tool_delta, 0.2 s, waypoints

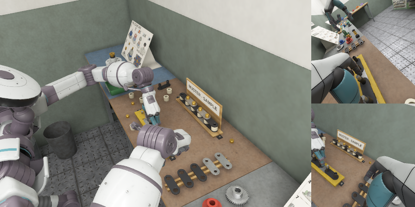R -4 669 605, -16 97 20, 77 0 63, 54, tips 22 7 153, 21 108 155, 9 54 93. L -95 791 926, 0 100 1, -40 -1 92, 62, tips 21 -2 153, 21 -113 155, 9 -55 89. Base. Camera 1693, -6 58 81, 99 10 0

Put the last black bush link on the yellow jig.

R500500500500500500499t500500500m500500500 L498504468500500492499t500501500i500500500m500500502 B500500500
